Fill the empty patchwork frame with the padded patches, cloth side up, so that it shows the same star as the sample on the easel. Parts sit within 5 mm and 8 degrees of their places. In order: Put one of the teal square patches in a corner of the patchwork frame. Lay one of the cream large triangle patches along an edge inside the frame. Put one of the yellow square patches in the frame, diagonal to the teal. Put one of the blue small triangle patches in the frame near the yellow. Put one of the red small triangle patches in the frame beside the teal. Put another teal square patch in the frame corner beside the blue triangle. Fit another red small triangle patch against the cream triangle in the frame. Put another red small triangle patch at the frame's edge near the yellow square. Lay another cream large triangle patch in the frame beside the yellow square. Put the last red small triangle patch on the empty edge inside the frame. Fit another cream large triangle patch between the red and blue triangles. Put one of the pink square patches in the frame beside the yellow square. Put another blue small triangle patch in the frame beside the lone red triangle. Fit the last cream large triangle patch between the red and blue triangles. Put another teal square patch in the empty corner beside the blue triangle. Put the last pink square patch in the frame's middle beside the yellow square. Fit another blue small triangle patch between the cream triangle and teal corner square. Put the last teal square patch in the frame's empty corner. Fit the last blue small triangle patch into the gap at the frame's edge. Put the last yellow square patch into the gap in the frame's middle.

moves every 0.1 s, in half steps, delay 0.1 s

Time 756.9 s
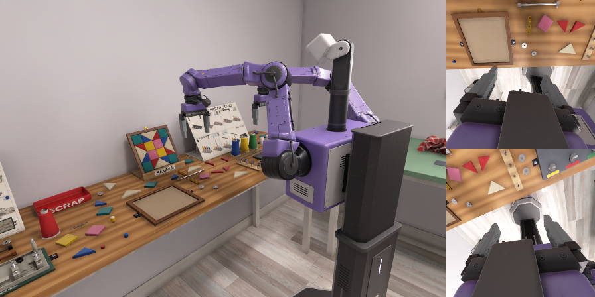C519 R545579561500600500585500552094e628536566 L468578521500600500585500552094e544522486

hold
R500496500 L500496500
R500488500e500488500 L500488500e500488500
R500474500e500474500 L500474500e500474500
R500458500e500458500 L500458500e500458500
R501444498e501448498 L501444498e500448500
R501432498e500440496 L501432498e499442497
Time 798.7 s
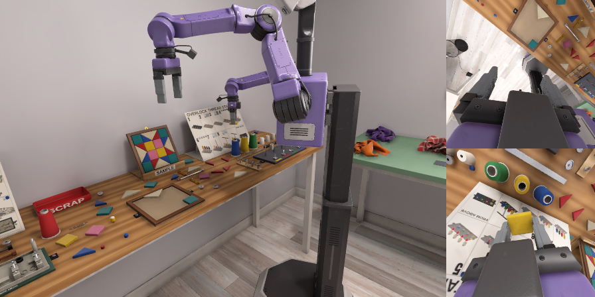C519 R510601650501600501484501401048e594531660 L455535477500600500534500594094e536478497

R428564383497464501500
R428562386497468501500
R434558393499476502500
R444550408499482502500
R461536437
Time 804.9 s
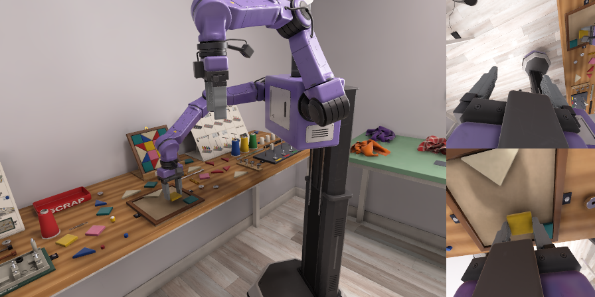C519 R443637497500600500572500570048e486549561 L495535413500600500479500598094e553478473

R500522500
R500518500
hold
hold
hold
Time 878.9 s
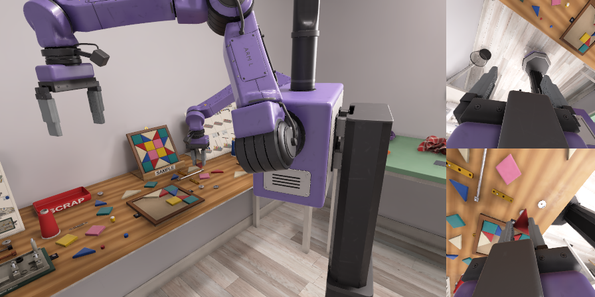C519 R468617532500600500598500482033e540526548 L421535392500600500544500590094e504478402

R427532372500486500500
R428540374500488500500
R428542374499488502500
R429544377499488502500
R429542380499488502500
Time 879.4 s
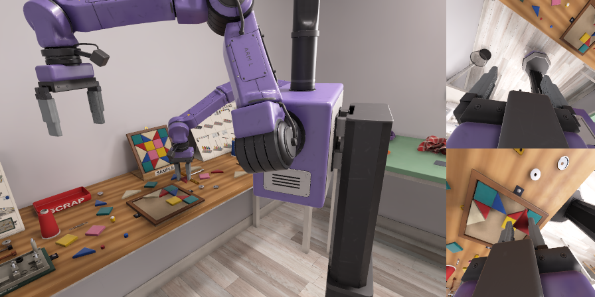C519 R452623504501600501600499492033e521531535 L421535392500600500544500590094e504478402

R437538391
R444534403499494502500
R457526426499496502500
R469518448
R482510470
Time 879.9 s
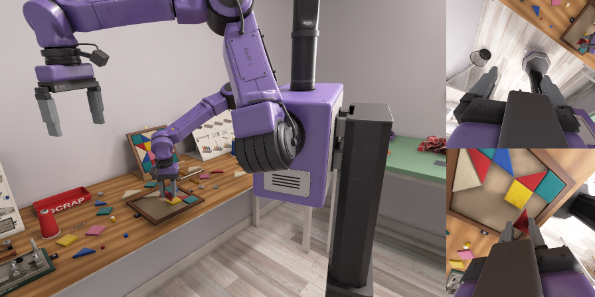C519 R441629485501600500600499498033e508540518 L421535392500600500544500590094e504478402

R489506486
hold
hold
R500500500
hold
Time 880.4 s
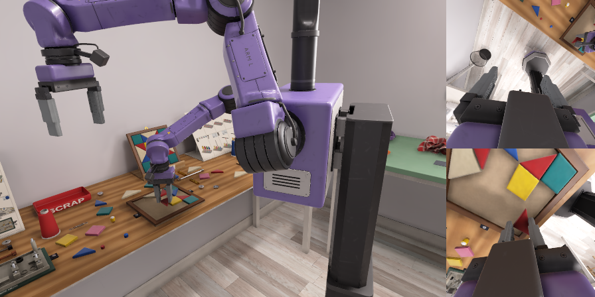C519 R438631479500600500600500498033e506542514 L421535392500600500544500590094e504478402

hold
R499518502
R498536504
R498544504
R498540504
R499532502
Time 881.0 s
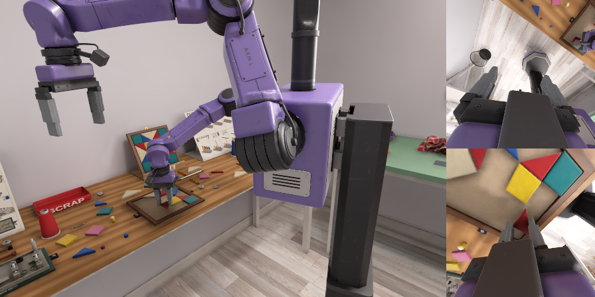C519 R438636480500600500600500498033e506545513 L421535392500600500544500590094e504478402

R502528501
R502522501
R500518500
R500512500
hold
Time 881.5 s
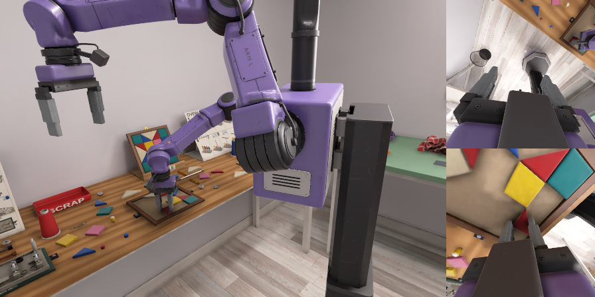C519 R438641480500600500600500498033e506548512 L421535392500600500544500590094e504478402

hold
hold
R500500500500500500510
R500500500500500500504
hold
hold
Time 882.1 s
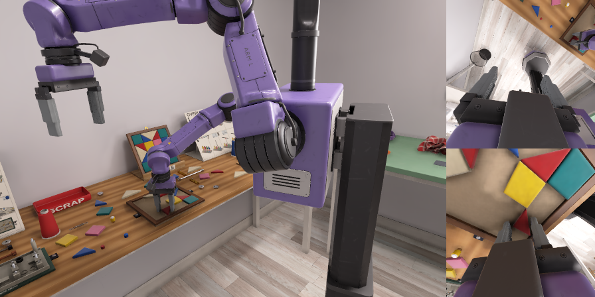C519 R438642480500600500600500498037e506549512 L421535392500600500544500590094e504478402

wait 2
R500490500
R503476504
R511454513
R524438528502502501526
R547430552500508500500
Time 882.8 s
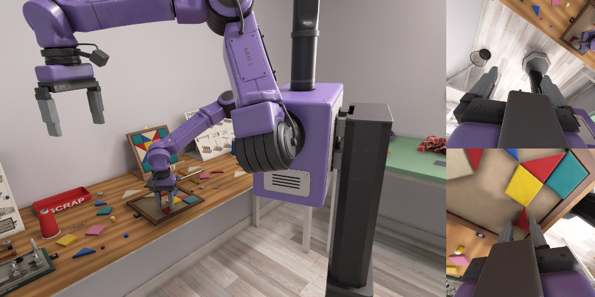C519 R438638481500600500600500498039e506547513 L421535392500600500544500590094e504478402

R569432576500516500500
R587438593500524500500
R596444602501528498500
R599448604499532497500
R599450604499534497500
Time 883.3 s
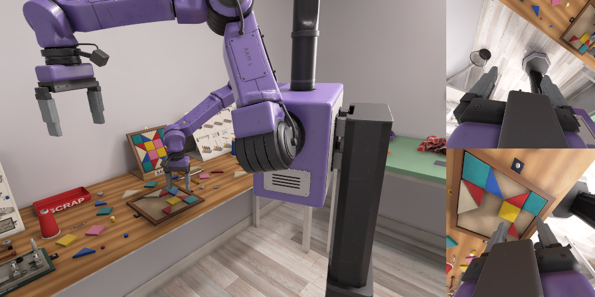C519 R452625496499600501599501486063e517534530 L421535392500600500544500590094e504478402

R598452605499538497500
R600460606501540498500
R601470609500542500500
R605484611500544500500
R604492613499544497500
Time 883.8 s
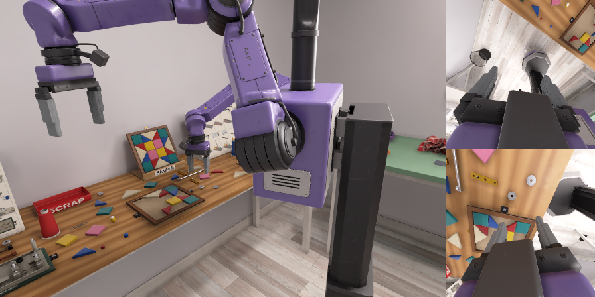C519 R471617517499600501592501462063e538526547 L421535392500600500544500590094e504478402

R605498611499544497500
R604500613499542497500
R604500613501542498500
R606500614501540498500
R605502611501536498500
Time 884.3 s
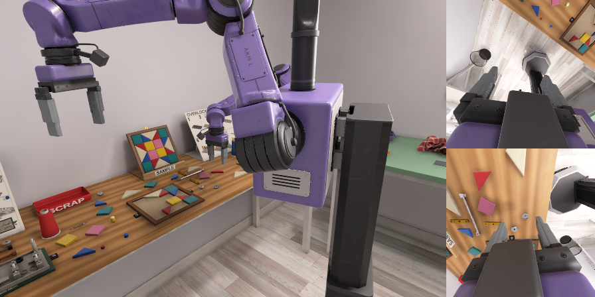C519 R491616539499600500578501437063e563527556 L421535392500600500544500590094e504478402

R603510610501532498500
R598522603501528498500
R578546584501520498500
R557566559
R535570536
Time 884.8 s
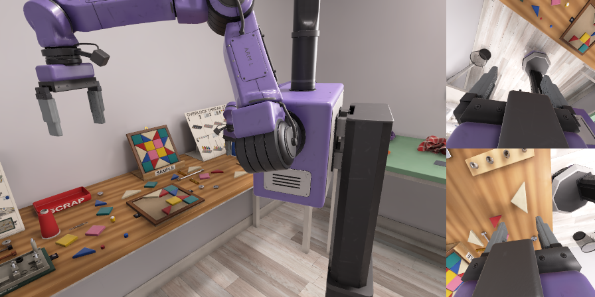C519 R509620558499600500564501423063e587535557 L421535392500600500544500590094e504478402

R519560519
R509538509
R504520505
hold
hold
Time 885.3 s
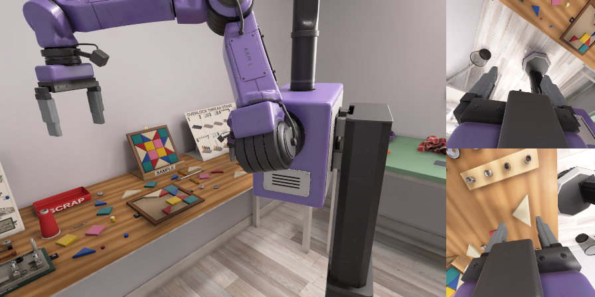C519 R512629562500600501563500423063e588538557 L421535392500600500544500590094e504478402

R500500500
hold
R498504499
R500530500498504499500
R500560500498506499500
R502574501
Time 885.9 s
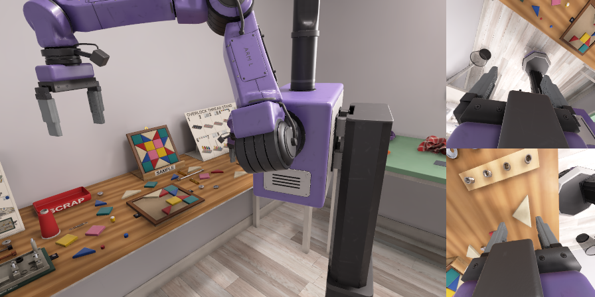C519 R512630562500600501563501422063e588538557 L421535392500600500544500590094e504478402

R500570500
R500550500
R500532500
R500516500
R500508500
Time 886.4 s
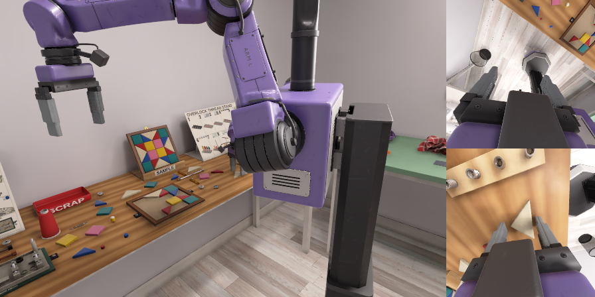C519 R512642562501600500561499421063e581538558 L421535392500600500544500590094e504478402

hold
R500502500499500502480
hold
hold
R501500498500500500500
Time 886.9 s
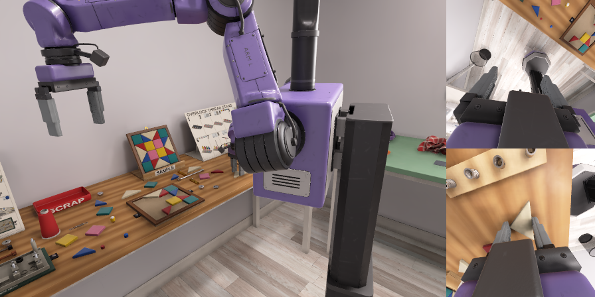C519 R512643562500600500561500421047e580539558 L421535392500600500544500590094e504478402

hold
R501500498500500500493
hold
R500500500500500500504
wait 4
R500486500
R500470500
R496444495
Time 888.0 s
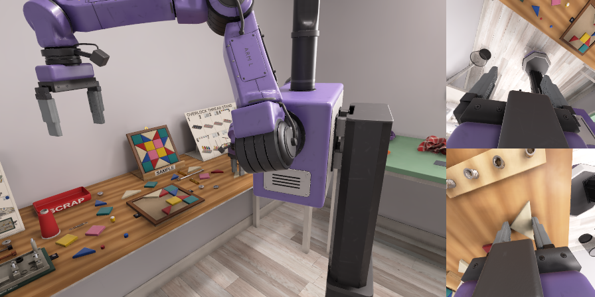C519 R512643562500600500561500421047e580539558 L421535392500600500544500590094e504478402

R491422491
R486398484
R478384473501500498500
R461392453
R441414431501498498500
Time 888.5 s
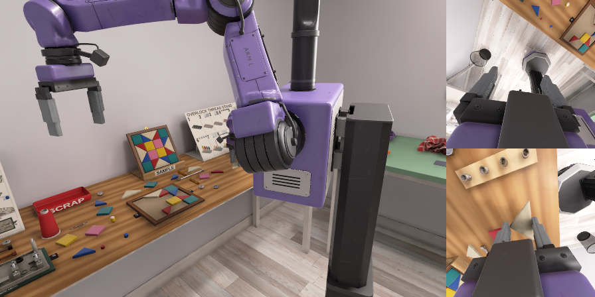C519 R510628560499600500561500421047e587537557 L421535392500600500544500590094e504478402

R424446411
R411474397500496500500
R407492388498496499500
R404500385497494501500
R405502383497494501500
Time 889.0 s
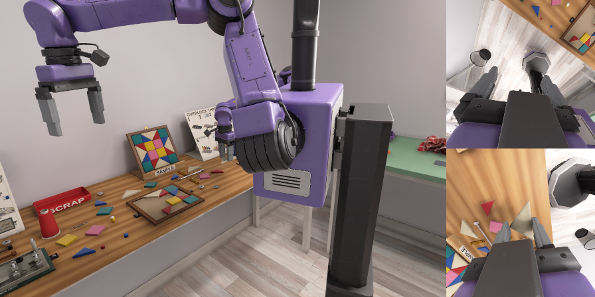C519 R497616544501600501562500422047e572528557 L421535392500600500544500590094e504478402

R405502383499494502500
R404500385499494502500
R404502385499494502500
R404506385499494502500
R403516387499494502500
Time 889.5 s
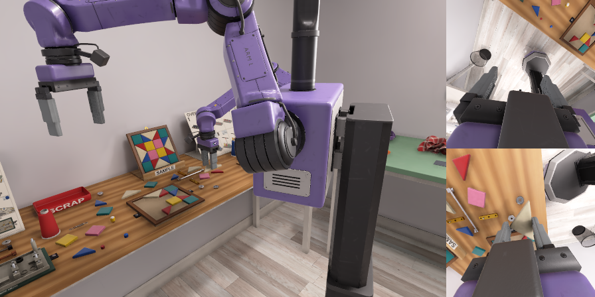C519 R478617522501600501565500424047e547524551 L421535392500600500544500590094e504478402

R404530389
R408544391498496504500
R410552395498496504500
R415556399498496504500
R422552408499496502500
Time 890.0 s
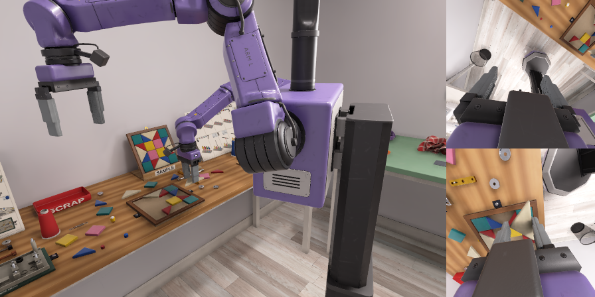C519 R460622501501600501568500427047e525529538 L421535392500600500544500590094e504478402

R433546420
R446536438499498502500
R462526456
R475516474
R487508486
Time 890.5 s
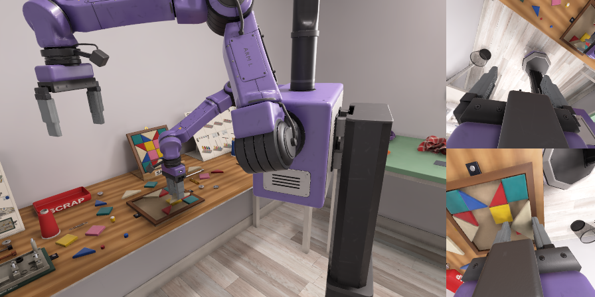C519 R448631486501600500569499428047e512538524 L421535392500600500544500590094e504478402

hold
hold
hold
R500520500
R501536498500498500500
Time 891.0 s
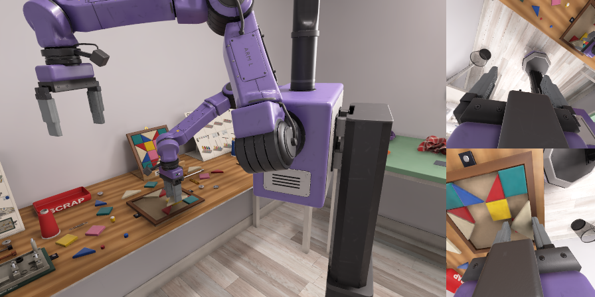C519 R446632484500600500569500428047e511539522 L421535392500600500544500590094e504478402

R503544499
R501538498
R502530501
R500522500
R500516500
